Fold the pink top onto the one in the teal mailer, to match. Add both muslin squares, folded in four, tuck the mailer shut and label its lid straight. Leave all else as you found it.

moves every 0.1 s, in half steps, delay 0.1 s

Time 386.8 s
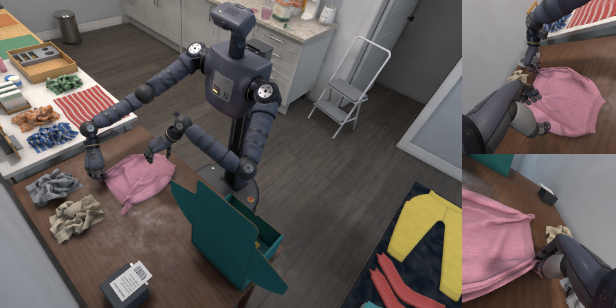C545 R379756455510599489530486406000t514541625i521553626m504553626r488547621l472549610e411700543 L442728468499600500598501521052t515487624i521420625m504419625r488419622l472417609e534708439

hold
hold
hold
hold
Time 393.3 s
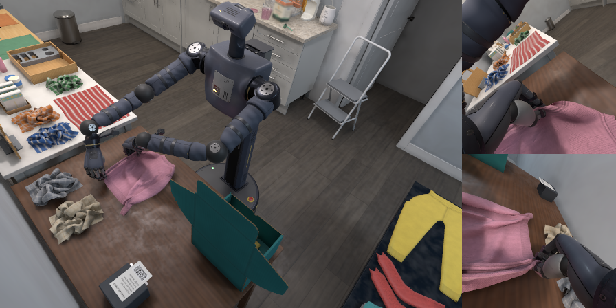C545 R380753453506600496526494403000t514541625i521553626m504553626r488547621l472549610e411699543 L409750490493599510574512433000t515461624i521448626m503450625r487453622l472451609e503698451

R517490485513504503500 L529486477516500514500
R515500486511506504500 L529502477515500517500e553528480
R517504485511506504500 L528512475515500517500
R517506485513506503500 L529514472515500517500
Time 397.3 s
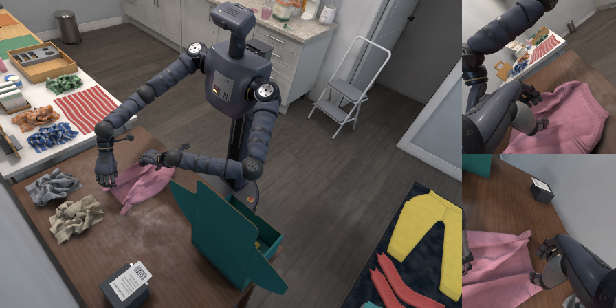C545 R397742444505600501507500400037t515521624i521573625m504573625r487573621l472575609e411700544 L433742465478597512584525452036t514479624i521428625m504428625r487427622l472425610e540699433

R504464579499522503500 L521468458497468486500
R506462578501520502500 L521468458497468486500
R507462575501520502500 L523470457497468486500
R507462575501520502500 L522470455497468486500
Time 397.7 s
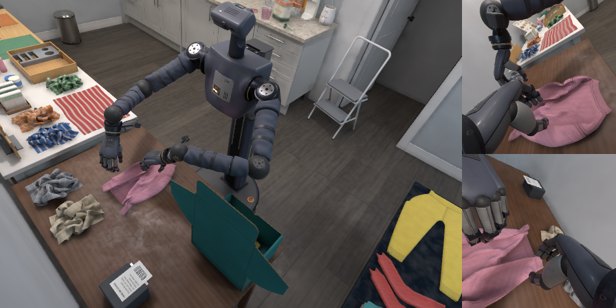C545 R398734461502600499491500400037t515521624i521572625m504573625r487573621l472575609e404704562 L438736456487599506595515472036t514479624i521428625m504428625r487427622l472425610e545693430

R505464576501520502500 L521470453495468487500
R505464576501522502500 L520470456495468487500
R505462576501522502500 L520470456497468486500e504468489
R505464572503518501500 L520472459497470486500
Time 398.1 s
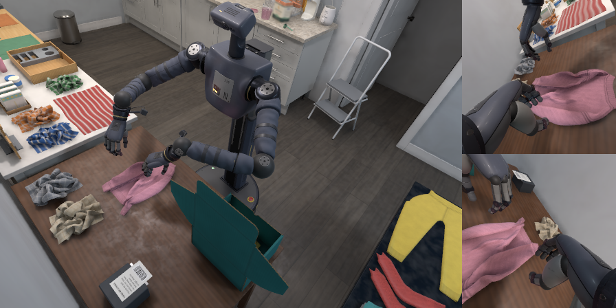C545 R399726477500600499475499403037t515521624i521572625m504573625r487573621l472575609e401703577 L443729446496600501600504496036t514479624i521428625m504428625r487427622l472425610e547687427

R502478544503512501500 L513482473498482492500
hold
R502500499
R501500497
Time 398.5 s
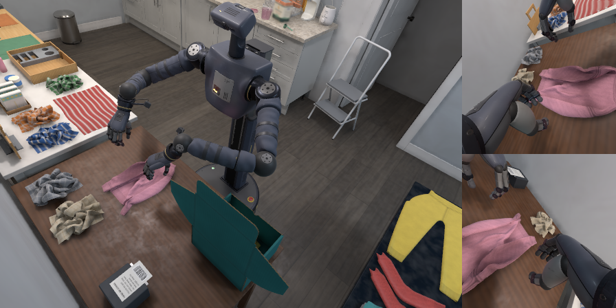C545 R399723483500600500470500405037t515521624i521572625m504573625r487573621l472575609e400703582 L445727442499600500600501504036t514479624i521428625m504428625r487427622l472425610e548685427

R504502498500496500500t500496500i500505500m500505500r500505500l500505500 L498500501t501504500i500496500m500496500r500496500l500496500
R519506488500486500500t500495500 L488506495500502500500
R537514477500476500500 L475514486500506500500
R546518468500470500500 L470520480501508502500
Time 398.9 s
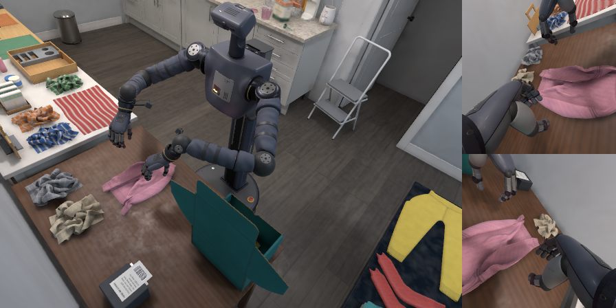C545 R403725481500600500479500402046t515517624i521577625m504577625r487578621l472580609e401703579 L442728441499600500600501502043t515482624i521424625m504424625r487424622l472422610e545685427

R549518469500468500500 L469518478502508504500
R547516469500468500500 L470516481502508504500
R548516471500468500500 L473516482501506502500
R548516471500470500500e507502470 L470518481501506502500
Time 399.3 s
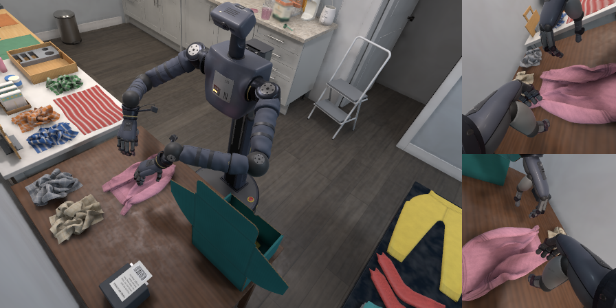C545 R412728474500600500500500400046t515516624i521577625m504577625r487578621l472580609e402705574 L436732437498600502600502497043t515482624i521424625m504424625r487424622l472422610e541687428

R548518471500470500500 L470518480501508502500
R547516469499470498500 L470518481501508502500
R547516469499470498500 L470516481501508502500
R546516472500468500500 L470516481502506504500
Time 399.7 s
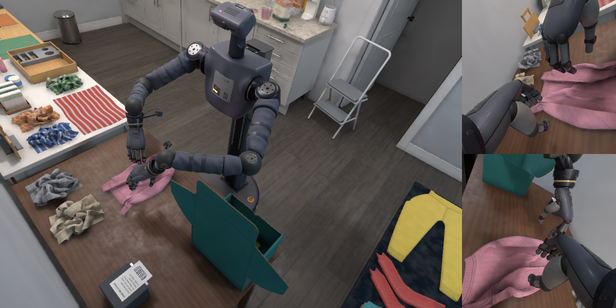C545 R424732467500600500526500403046t515516624i521577625m504577625r487578621l472580609e405706565 L429736432497600503599503490043t515482624i521424625m504424625r487424622l472422610e533689430

R548518471500468500500 L470516481502506504500
R551526463501468497500 L470522480500508504500
R553534455501466497500 L469528478501510506500
R554538452501466497500 L466532477502512508500
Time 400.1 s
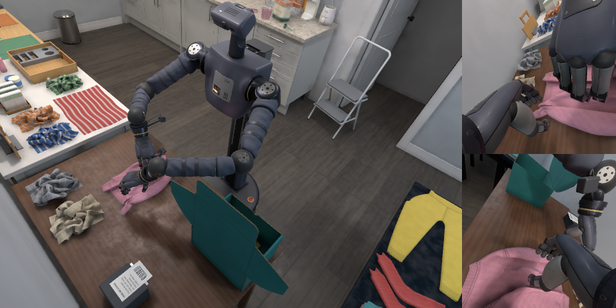C545 R435738459501600501549500413047t515516624i521577625m504577625r487578621l472580609e410707554 L422741428494600505599507484043t515482624i521424625m504424625r487424622l472422610e526692434

R556538451501466497500 L466530477502512508500
R557538453501464497500 L467530479502510508500
R553538458501466497500 L470530480504510507500
R531536473500480500500 L483532488
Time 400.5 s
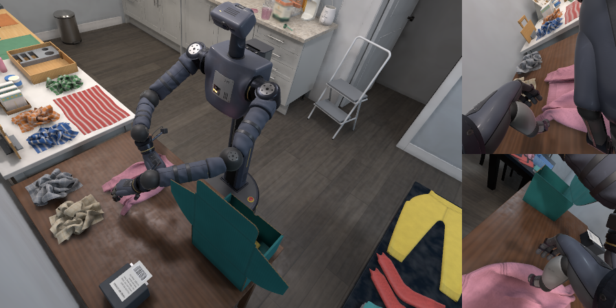C545 R446746450503600503568500427047t515516624i521577625m504577625r487578621l472580609e416708544 L415747424489599507597512477043t515482624i521424625m504424625r487424622l472422610e518694439

R511536490 L494532496
R501538502 L500532500498500501500
R499538503 L500530500
R498538501 L500532500
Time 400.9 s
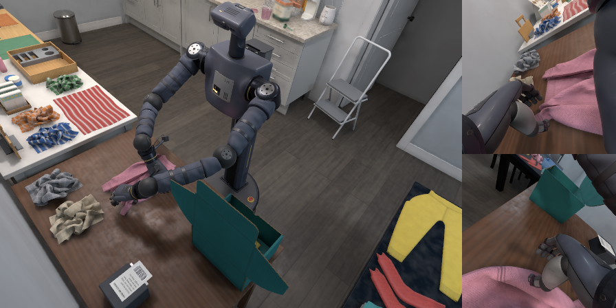C545 R449754448502600503572501431047t515516624i521577625m504577625r487578621l472580609e421709539 L414754423488599508596514476043t515482624i521424625m504424625r487424622l472422610e512696444

R500536500 L500530500
R500522500 L500520500
hold
R501502502
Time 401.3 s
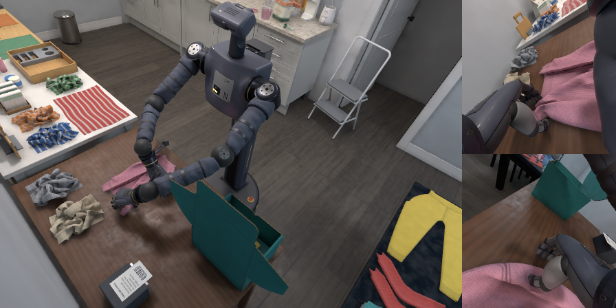C545 R448759448502600503572500431047t515516624i521577625m504577625r487578621l472580609e423711539 L413759423488599508596514476043t515482624i521424625m504424625r487424622l472422610e509698446

hold
Rt500505500i500496500m500496500r500496500l500495500 Lt500495500i500503500m500504500r500504500l500503500
R498502501t500506500i500495500m500495500r500495500 Li500504500r500505500
R497502504i500495500m500495500r500495500l500495500 Lt500495500i500504500m500504500r500505500l500503500
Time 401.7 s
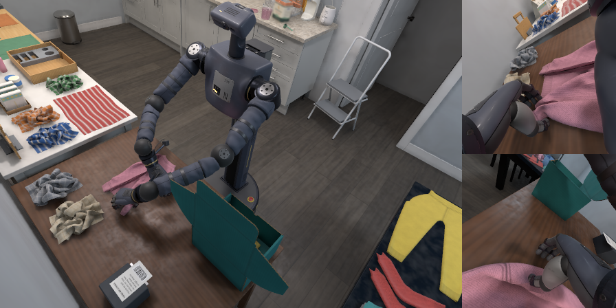C545 R448759448502600503572501431041t515518624i521574625m504574625r487575621l472576609e423712539 L413759423488599508596514476037t515479624i521426625m504427625r487427622l472424610e509698446

R497502504t500505500i500495500m500495500r500495500l500495500 Lt500496500i500504500m500504500r500505500l500504500
R497502504t500504500i500495500m500495500r500495500l500495500 L498500501i500504500m500504500r500505500l500504500
Rt500504500i500495500m500495500r500495500l500495500 Lt500497500i500504500m500504500r500505500l500504500
R497504504t500504500i500495500m500495500r500495500l500495500 Lt499497500i500504500m500504500r500505500l500505500
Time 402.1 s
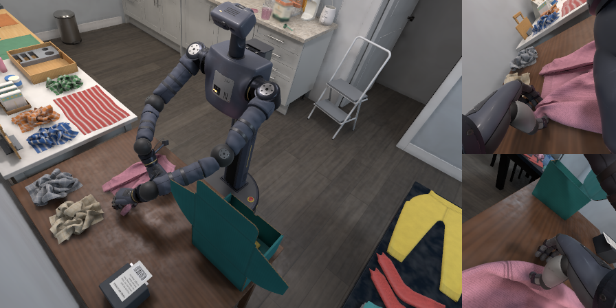C545 R448759448502600503572501431032t515522624i521568625m504568625r487569621l472570609e422712540 L413759423488599508596514476029t516475624i521431625m504432625r487433622l472428610e509698446

R497504504t500505500i500495500m500495500r500495500l500495500 Lt499497500i500504500m500504500r500505500l500505500
R497504504i500495500m500495500r500495500l500495500 L498500501t500496500i500504500m500504500r500505500l500506500
R497504504t501505500i500495500m500495500r500495500l500495500 Lt500496500i500504500m500504500r500505500l500506500
R497504504t501506500i500495500m500495500r500495500l500495500 Lt500496500i500504500m500504500r500505500l500506500
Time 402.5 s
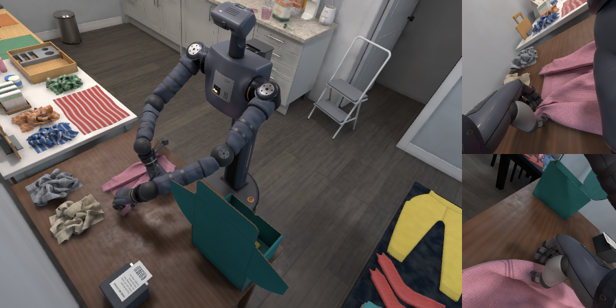C545 R447759449502600503572501431022t514525625i521562625m504562625r487563621l472564609e422712541 L413759423488599508596514476020t515471624i521436625m504436625r487439622l472435610e509698447

R497504504i500495500m500495500r500495500l500495500 L500502500t500496500i500504500m500504500r500505500l500506500
R497504504t500506500i500495500m500495500r500495500l501495500 Lt500496500i500504500m500504500r500505500l501506500
R497506504t500506500i500495500m500495500r500495500l501495500 Lt500496500i500504500m500504500r500505500l501506500
R497506504499500498500t500507500i500494500m500495500r500495500l500495500 L498500501t500496500i500504500m500504500r500506500l500506500
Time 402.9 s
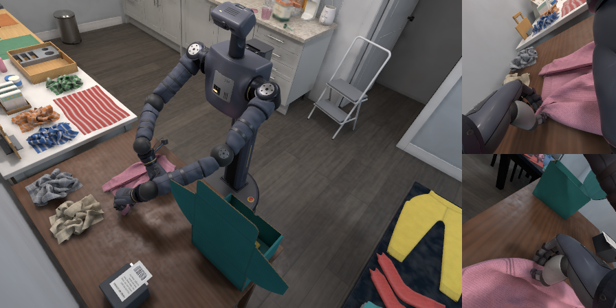C545 R447759450502600503572501431012t515529625i521556626m504556625r487556622l473558609e422712541 L413759423488599508596514476011t515467624i521440625m504441625r487445622l473443610e509698447

R497506504t500507500i500494500m500495500r500495500l500495500 Lt500495500i500505500m500504500r500506500l500506499
R497506504t500508499i500494499m500495500r500495500l500495500 Lt500495500i500505500m500505500r500506500l500506499
R497506504t500508499i500494498m500494499r500495500l500495500 Lt500494500i500505500m500505500
Rt500508500m500495500r500495500l500496500 Lt500493500i500507500m500505500
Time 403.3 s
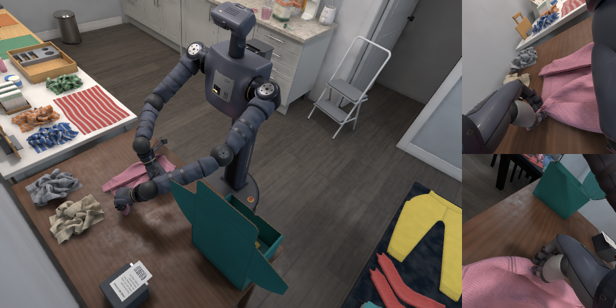C545 R446759450502600502572500431000t515535625i521549625m504550626r487550622l472552609e421712542 L413759424488599508596514476005t515465625i521444626m504445626r487452622l472450609e509698447

Rt501504499i500499500m500499500 L498502501t500495499i500508499m500506499
Rt502520493i499491497m501495498 Lt500496499i500509498m500507499
R498508501t505536482i498481491m501490494 L499502498t500485496i499509497m500504498
Rt507545474i497476487m501487492 Lt503467488i498516494m501507496
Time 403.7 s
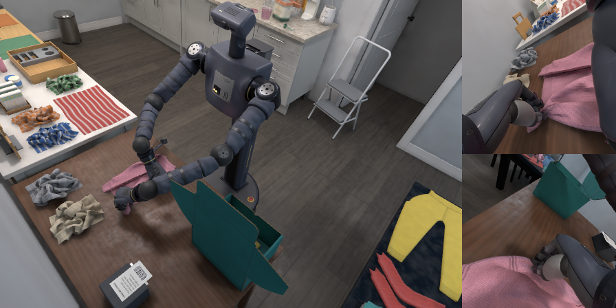C545 R446759450502600502572500431000t515537625i521549625m504549626r487547622l472549609e421712542 L412759424488599508596514476004t515467626i522447626m504449627r487453622l472451609e508698447

Lt505453477i497523489m501511493
Rt507542475i497476487 Lt506451472i496527486m501514492
Rm501487492 Lt506452472i496528486
Rm501486492
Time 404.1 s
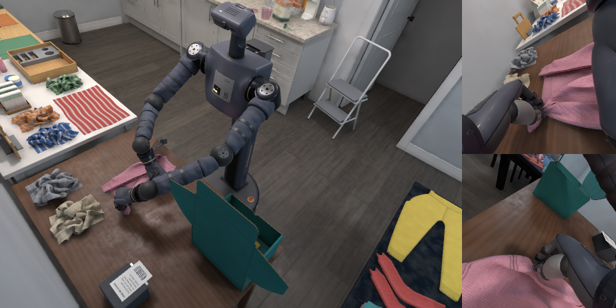C545 R446759450502600502572500431000t515541624i521549625m504549626r487547622l472549609e421712542 L413759424488599508596514476001t516462626i522445627m505447626r487453622l472451609e508698447

L500502500
hold
Rt506541475
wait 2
R500490500498502496500 L500494500501500497500
R502476499497502495500 L500484500500498496500
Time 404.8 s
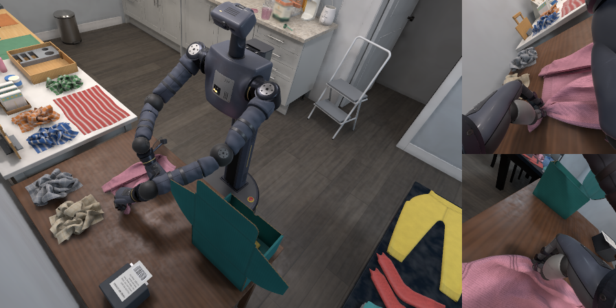C545 R446759450503600502572500431000t515541624i522549625m504548626r487547622l472549609e421712542 L413759424488599508596513476001t516462626i521445627m506447626r487453622l472451609e508698447

R500466500497502495500 L498478501499498494500
R499462503495500494500 L500476504499500494500
R493464508491500491500 L497478508499500494500
R485468514488500486500 L494482510496500493500
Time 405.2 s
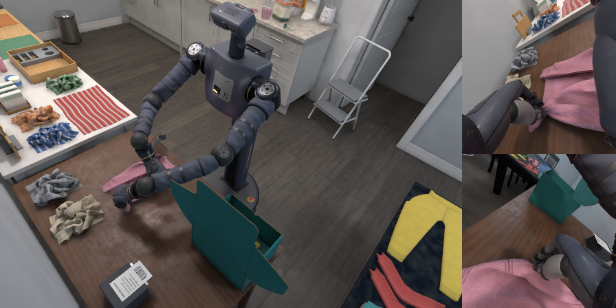C545 R446752450507600498571494430000t515541624i522549625m504548626r487547622l472549609e419712544 L413755424493599508597509476000t516462626i521445627m506447626r487453622l472451609e509696445

R479468517486500485500 L490484512498500492500e488480499
R480472519486500485500e481508539 L490484512499500494500e488480499
R477488521486500485500 L490490512499500494500
R473504522485500483500 L489500514
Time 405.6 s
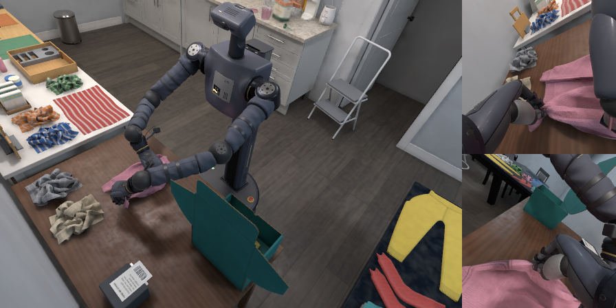C545 R442746454518598488570479432000t515541624i522549625m504548626r487547622l472549609e416713551 L411751426498600506597504476000t516462626i521445627m506447626r487453622l472451609e507692445

R474512524484500481500 L488506515498500496500
R474514524485500483500 L488508517498500496500
R477520521486500485500 L488508515498500496500
R482524518487500487500 L490512512499500494500
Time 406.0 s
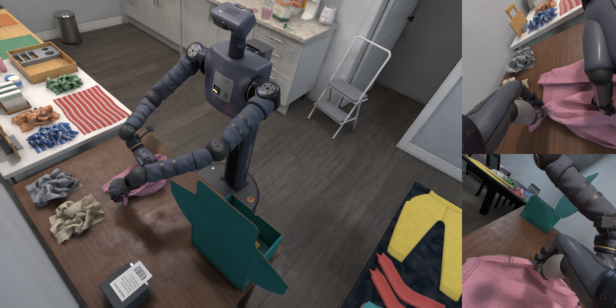C545 R437749459531592475566460436000t514541624i522549625m504549626r487547622l472549609e417719561 L408753430501600505597500476000t516462626i521445627m506447626r487453622l472451609e502691448

R485526514487500487500 L492514511
R485526514489500488500 L494514510498500496500
R491518509494500492500 L496510506
L499504503499500498500
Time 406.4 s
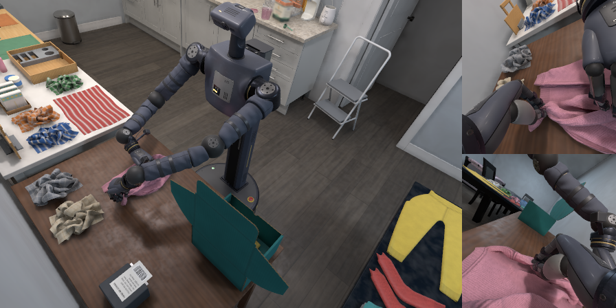C545 R434754461539587468562450439000t514541624i522549625m504549626r487547622l472549609e419723564 L407756432504600504597497476000t516462626i521445627m506447626r487453622l472451609e499691452

hold
hold
hold
hold
L499498498
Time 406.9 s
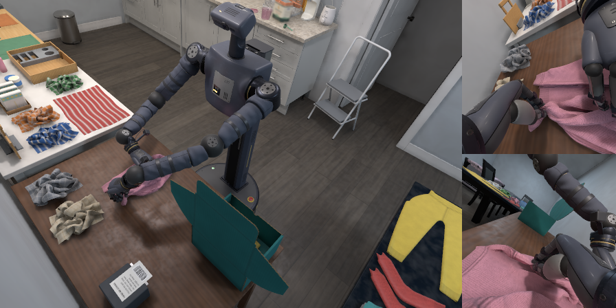C545 R434754461539587468562450439000t514541624i522549625m504549626r487547622l472549609e419723564 L407756432504600504597497476000t516462626i521445627m506447626r487453622l472451609e498691452

hold
L498498501
hold
hold
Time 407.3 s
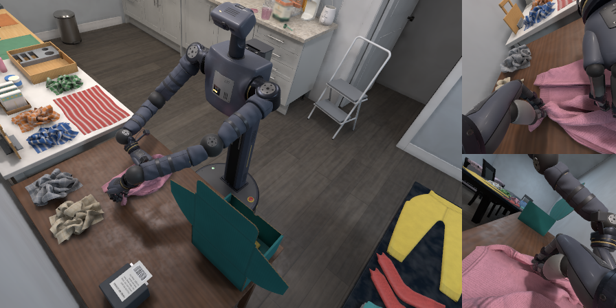C545 R434754461539587468562450439000t514541624i522549625m504549626r487547622l472549609e419723564 L407755432504600504597497476000t516462626i521445627m506447626r487453622l472451609e498690452

hold
R492494506
R486488512498500501500
R482484513
R484486513
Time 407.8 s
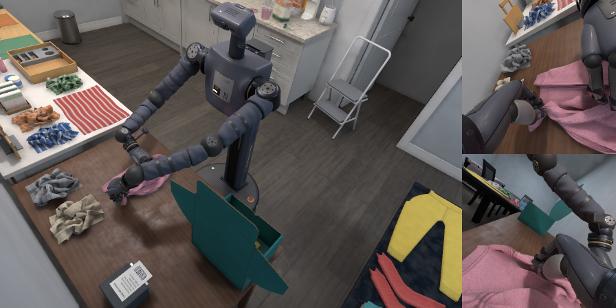C545 R432752463538587468562450440000t514541624i522549625m504549626r487547622l472549609e419723565 L407755432504600504597497476000t516462626i521445627m506447626r487453622l472451609e498690452

R484492513
R484498513
R484502513
R484502513
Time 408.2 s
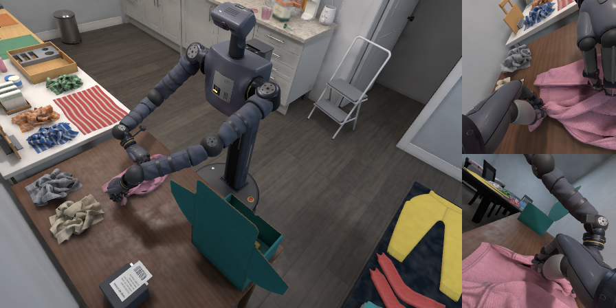C545 R428751466538587468562450440000t514541624i522549625m504549626r487547622l472549609e417722568 L407755432504600504597497476000t516462626i521445627m506447626r487453622l472451609e498690452

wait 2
R500500500
hold
R500500500
R507504496501500502500 L502500499
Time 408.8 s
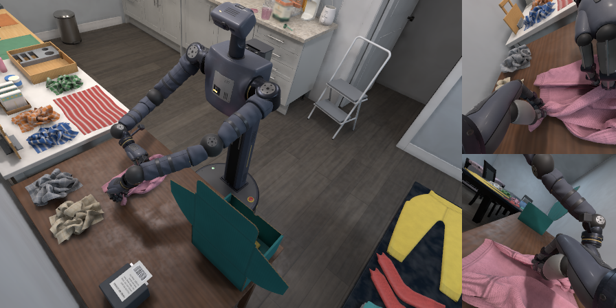C545 R427751467538586468562450440000t514541624i522549625m504549626r487547622l472549609e417722568 L407755432504600504597497476000t516462626i521445627m506447626r487453622l472451609e498690452

R514510493502500504500 L503504496
R518514491504500504500 L503506496
R518516491504500504500 L503506496500502500500
R518514491504500504500 L501504497
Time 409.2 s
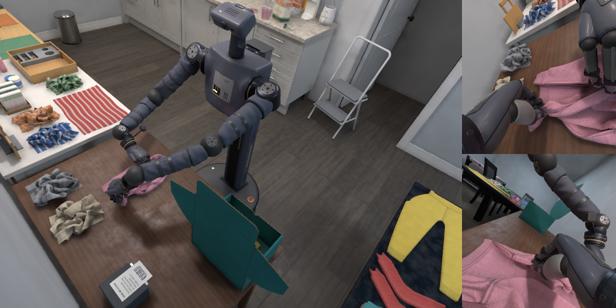C545 R429753466536588469563452439000t514541624i522549625m504549626r487547622l472549609e417722567 L407756431504600504597497476000t516462626i521445627m506447626r487453622l472451609e498691453

R518514491504500504500 L501504497
R512508494
L502502499
hold
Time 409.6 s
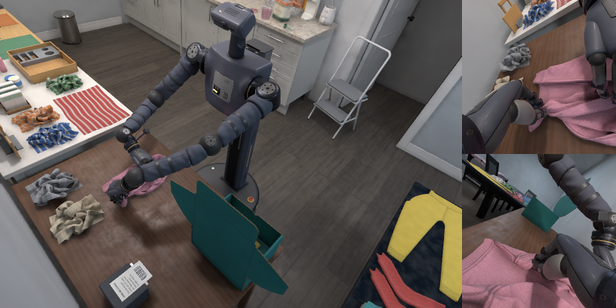C545 R432756464534590472564456437000t514541624i522549625m504549626r487547622l472549609e418723566 L407757431504600504597497475000t516462626i521445627m506447626r487453622l472451609e497690454

hold
Ri496475487
Rt505534481i497481490m501491494r500503500l499503500 Lt504461479i498524489m499510494r500497500l499497501
Rt502511494i499501499m500505498r500508500l498511501 Lt501484492i499506496m498497497r500492500l498490502
Rt501488500i500516501m500515500r499519501l500518501 Lt499509498i500489499m498484500r499483500l500484501
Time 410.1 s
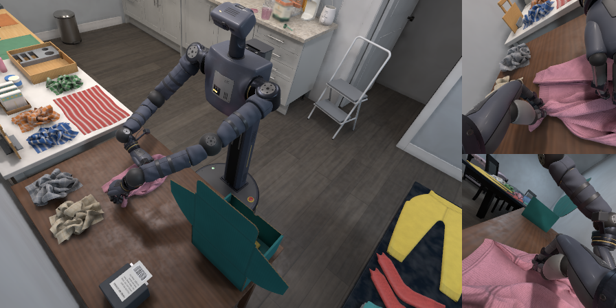C545 R432756464534590472564456437000t514541624i522549625m504549626r487548622l472551609e418723566 L407757431504600504597497475001t516462625i521444627m505447626r487451622l472449609e497691453

Rt501481501i499520500m501518500r500520500l500517500 Lt500516499i500488498m499484499r500480501l500482500
Rt502478502i499519499m501517500l501509499 Lt500519500i500486498m500486500r501487500l501489499
R500500500t500489501i500510500m500509500r501507499l501507499 Lt500511500i500491499m500495499r501492500l501493499
Rt500497500i500502500m500503500 Lt500503500i500497500m500499500l501496499
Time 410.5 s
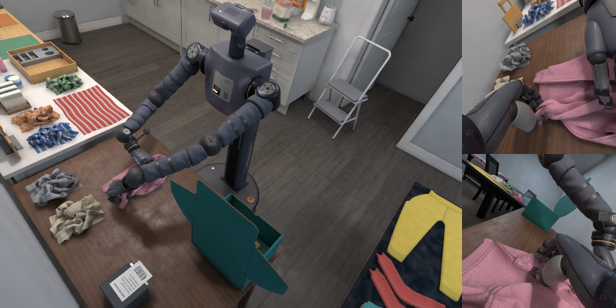C545 R432756464534590472564456437026t515526624i521568625m504567625r487568622l471568610e418723566 L407757431504600504597497475027t515474624i521433625m504431625r487432622l472431610e497691453

Rr500501500 Lt500499500
Rt500501500 Ll500499500
R500500500
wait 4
R498500501
R498498501 L499498498
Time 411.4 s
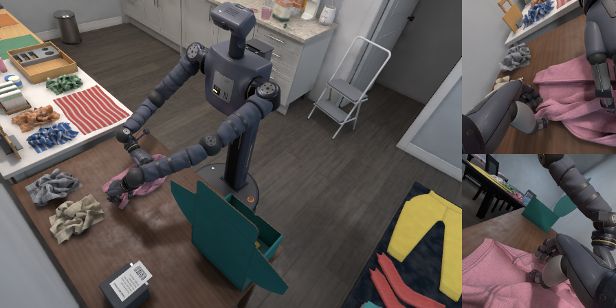C545 R432756464534590472564456437032t515523624i521570625m504570625r487571622l472572609e418723566 L407757431504600504597497475032t515477624i521430625m504430625r487429622l472428609e497691454

R496484504504504504500 L502484499500496500500
R494464510510510511500e472480521 L503462501501494502500
R491450513513514512500 L507450501502492504500
R491446513513514512500 L506446504500490504500
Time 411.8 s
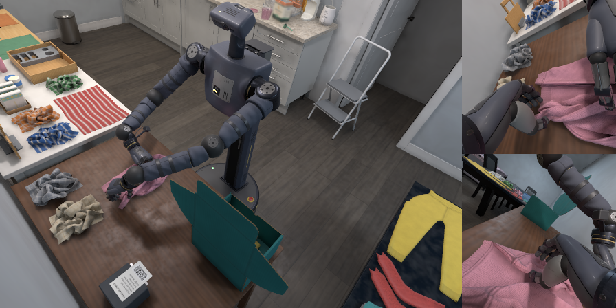C545 R431751465528593475563462432032t515523624i521570625m504570625r487571622l472572609e414719569 L408752431503600505598498478032t515477624i521430625m504430625r487429622l472428609e502690448

R489454519513518512500 L516452510499488503500
R486464525513524509500 L530462519499486503500e562488451
R484470530512528505500 L541470524498484501500
R487472531509530504500 L545470527498484501500
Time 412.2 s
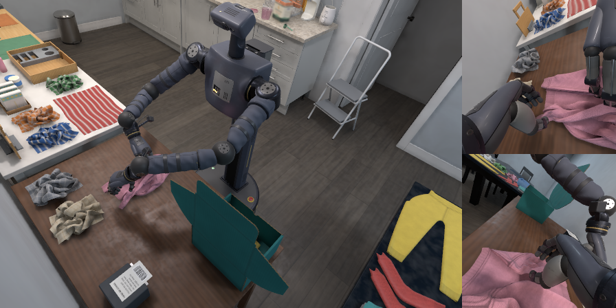C545 R427742470518596480554474420032t515523624i521570625m504570625r487571622l472572609e409714576 L412743433501600504599500488032t515477624i521430625m504430625r487429622l472428609e515688438

R487472531510530506500 L543470528498484501500
R484472530510530506500 L542470526499484498500
R484472530510530506500 L542470526499484498500
R486472530510530506500 L542470526497484499500
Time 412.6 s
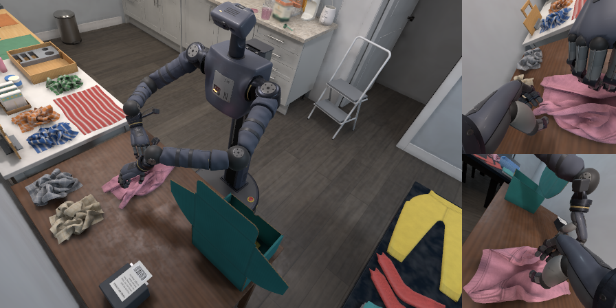C545 R424736476510598483538481409032t515523624i521570625m504570625r487571622l472572609e406712582 L421737438500600502600500499032t515477624i521430625m504430625r487429622l472428609e524686433

R486472530511530508500 L542470526498482501500
R486472530513530507500 L541470524498482501500
R486478530511530504500 L545476527499484498500
R486486530507528501500 L550486533501484497500e535492489
